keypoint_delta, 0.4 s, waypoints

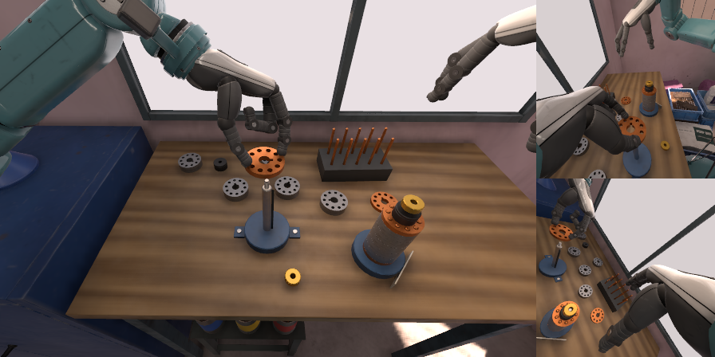R 251 144 244, 0 100 0, -40 0 91, 96, tips 15 -12 123, 21 106 124, 4 106 125. L -7 207 250, 21 86 -47, -88 -4 -47, 24, tips 15 -22 124, 15 -76 125, 7 -45 63. Base. Head 1 46. Camera 1267, 0 72 69, 100 0 0

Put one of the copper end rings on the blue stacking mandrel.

R500500500t500500500 L502618504514496502490493485t502478494i502522495m500500500 B500500500
